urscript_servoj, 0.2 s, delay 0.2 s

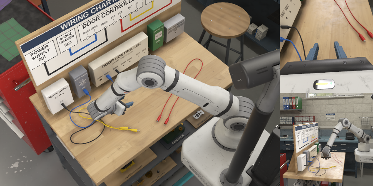R joints -43 53 95 -45 74 -26, 515 212 84, 15 -78 -60, -99 -16 -4, 45. Torso joints 580. Base. Camera -303 753 1517, 46 -35 -81, -63 -77 -3
servoj([-0.7425, 0.9246, 1.6505, -0.7859, 1.2849, -0.4491])
rq_move(150)
set_torso([0.580])
set_base([0.000, 0.000, 0.0000])

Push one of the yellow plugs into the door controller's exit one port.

servoj([-0.7606, 1.0216, 1.4746, -0.5208, 1.4621, -0.3556])
set_base([0.000, 0.000, 0.0001])
